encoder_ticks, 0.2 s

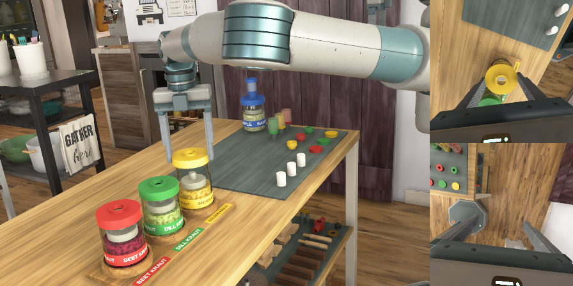R joints 117 86 -81 128 -65 116 -132, 348 -465 278, 0 0 -100, 0 -100 0, 128. L joints 123 60 -124 103 -76 82 153, 568 426 155, 0 0 -100, -89 -45 0, 88. Torso joints 629. Base. Camera -35 1207 532, 53 -78 -34, -84 -53 -10
3376,3024,1124,3500,1309,3368,545,128,3443,2736,636,3217,1181,2981,3790,88,629,0,0,2048

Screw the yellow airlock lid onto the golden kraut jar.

3376,3024,1124,3500,1309,3368,545,128,3438,2738,635,3218,1177,2977,3790,77,629,0,0,2048
